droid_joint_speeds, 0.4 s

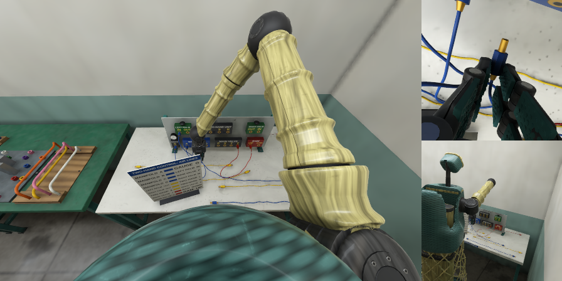R joints 115 12 25 112 94 29 -80, 650 -104 112, 7 -2 -100, -27 -96 0, 14. Torso joints 826. Base. Head -16 49. Camera 125 -22 872, 63 -18 -75, -28 -96 0

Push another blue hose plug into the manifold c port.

[-0.10, 0.15, 0.16, -0.21, 0.41, 0.22, -0.54, 0.93, 0.000, 0.000, 0.000, 0.000, 0.00, 0.00]
